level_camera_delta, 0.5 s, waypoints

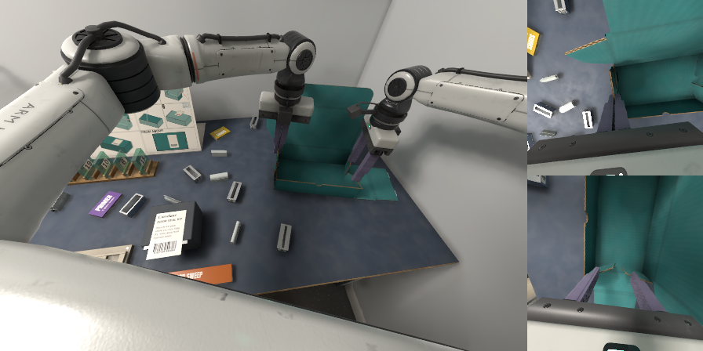R 293 427 367, -2 100 -2, 17 3 99, 73. L 46 382 407, -7 100 2, 99 7 -12, 2. Base. Head 12 52. Camera 506, 0 79 62, 100 0 0

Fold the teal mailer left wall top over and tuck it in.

R505521497497500499502 L504502502500500500528 B500500500 E499500
